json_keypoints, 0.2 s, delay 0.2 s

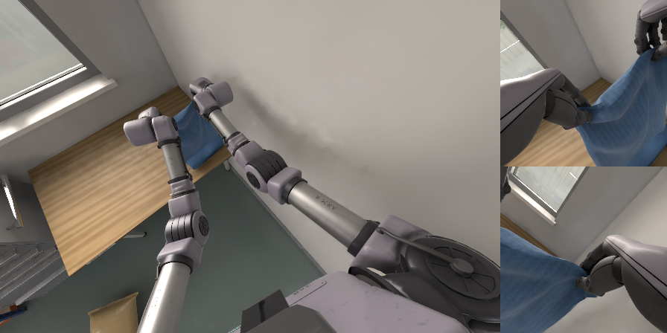R 803 -58 424, 36 8 -93, 88 30 37, 3, tips 14 40 124, 21 58 126, 5 57 125, -11 51 122, -29 51 110. L 737 112 424, 21 -14 -97, -98 -9 -20, 4, tips 14 -38 125, 21 -56 127, 5 -58 125, -12 -57 120, -29 -50 109. Base. Camera 210 -24 1008, 33 -16 -93, -43 -90 0
{"right": {"points": [759.6, -68.2, 535.7, 792.5, -61.7, 419.9, 812.7, -54.8, 428.3], "thumb": [14.4, 39.9, 124.5], "index": [21.4, 58.4, 126.4], "middle": [5.0, 57.4, 125.5], "ring": [-11.1, 51.4, 121.6], "little": [-28.9, 51.0, 109.5]}, "left": {"points": [711.3, 128.4, 539.6, 725.2, 110.8, 421.1, 748.6, 112.9, 426.0], "thumb": [14.4, -38.2, 125.2], "index": [21.1, -55.8, 127.1], "middle": [5.0, -58.4, 124.7], "ring": [-11.7, -57.3, 120.1], "little": [-28.6, -49.8, 109.4]}, "base": [0.0, 0.0, 0.000]}

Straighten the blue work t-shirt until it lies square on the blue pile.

{"right": {"points": [759.6, -68.1, 536.2, 793.8, -61.2, 420.9, 811.4, -55.2, 428.3], "thumb": [20.4, 78.0, 103.4], "index": [19.4, 34.7, 116.1], "middle": [5.0, 45.7, 120.3], "ring": [-10.4, 46.7, 119.8], "little": [-29.1, 50.9, 109.5]}, "left": {"points": [711.4, 128.3, 540.2, 727.2, 111.0, 422.1, 746.7, 112.7, 426.1], "thumb": [20.9, -78.2, 103.1], "index": [19.2, -27.8, 114.1], "middle": [5.0, -48.9, 120.7], "ring": [-11.8, -56.0, 119.6], "little": [-28.8, -49.7, 109.4]}, "base": [-0.1, -0.1, 0.000]}
